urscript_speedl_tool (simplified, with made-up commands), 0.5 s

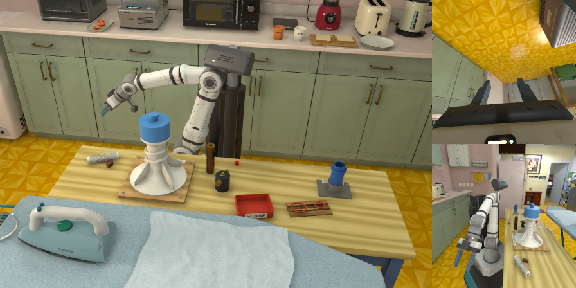R -485 954 1658, -61 74 28, -41 1 -91, 59. Base. Camera 1028, 1 57 82, 100 -2 0

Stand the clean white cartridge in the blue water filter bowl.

speedl(in_tool([-0.001, 0.001, 0.001, 0.00, 0.00, 0.00]), a=5)
rq_move(118)
set_base([-0.027, 0.002, 0.542])
